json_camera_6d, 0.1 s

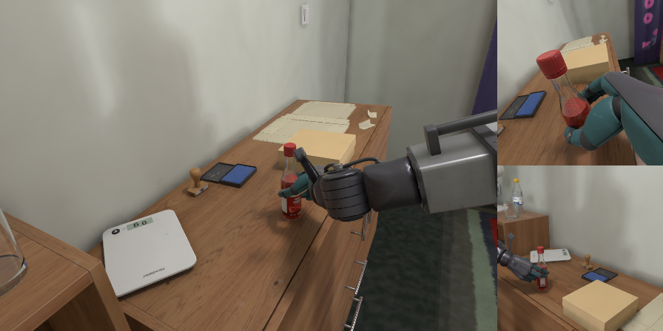R 98 50 703, -59 31 75, 63 -40 66, 40, tips 16 19 123, 24 74 123, 7 75 124, -8 31 78, -18 33 70. Camera 457, -9 -88 -46
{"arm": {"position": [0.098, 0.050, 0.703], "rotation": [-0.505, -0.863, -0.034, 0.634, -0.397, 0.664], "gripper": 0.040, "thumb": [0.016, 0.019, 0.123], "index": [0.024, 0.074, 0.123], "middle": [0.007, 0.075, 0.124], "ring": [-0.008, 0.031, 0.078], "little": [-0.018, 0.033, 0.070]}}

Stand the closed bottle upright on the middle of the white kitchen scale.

{"arm": {"position": [0.098, 0.050, 0.703], "rotation": [-0.505, -0.863, -0.034, 0.634, -0.397, 0.664], "gripper": 0.022, "thumb": [0.019, 0.050, 0.111], "index": [0.022, 0.052, 0.118], "middle": [0.006, 0.053, 0.116], "ring": [-0.008, 0.031, 0.074], "little": [-0.017, 0.032, 0.067]}}
